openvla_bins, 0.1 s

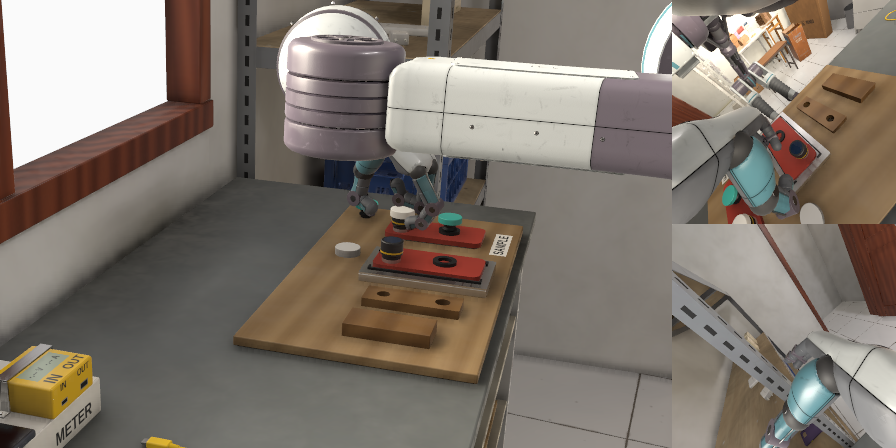R 195 -429 1644, -59 12 80, 79 -7 60, 119, tips 21 -14 152, 30 130 154, 6 130 155. L 79 -4 1415, -12 90 41, -85 -31 43, 28, tips 24 -25 133, 24 -92 135, 9 -55 92. Camera 535, 4 -95 -32

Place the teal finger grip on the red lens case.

128 128 128 128 128 128 255 128 128 128 128 128 128 128 128 128 126 120 144 140 109 125 60 128 128 128 128 128 128 128 128 128
